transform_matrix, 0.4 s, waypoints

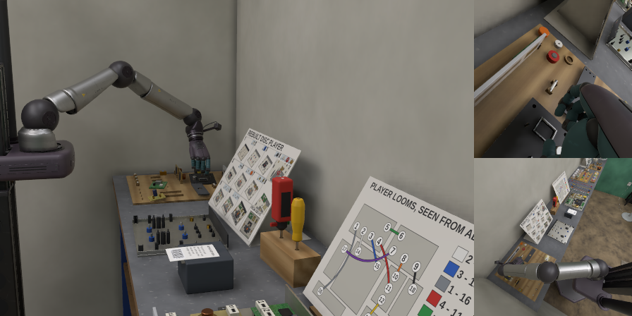R 641 206 862, 1 12 -99, 9 -99 -12, 21, tips 17 22 107, 17 72 108, 6 44 74, -10 40 66, -22 39 60. Base. Camera 225 -1802 1368, 26 94 -21, 96 -26 1
matrix: 0.996 0.088 0.012 0.641 0.086 -0.989 0.122 0.206 0.022 -0.120 -0.993 0.862; gripper: 0.021; thumb: 0.017 0.022 0.107; index: 0.017 0.072 0.108; middle: 0.006 0.044 0.074; ring: -0.010 0.040 0.066; little: -0.022 0.039 0.060
base: 0.000 0.000 0.000

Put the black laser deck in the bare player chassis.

matrix: 0.997 0.079 0.004 0.639 0.078 -0.989 0.122 0.203 0.014 -0.122 -0.992 0.853; thumb: 0.017 0.022 0.106; ring: -0.010 0.041 0.065; little: -0.021 0.039 0.059
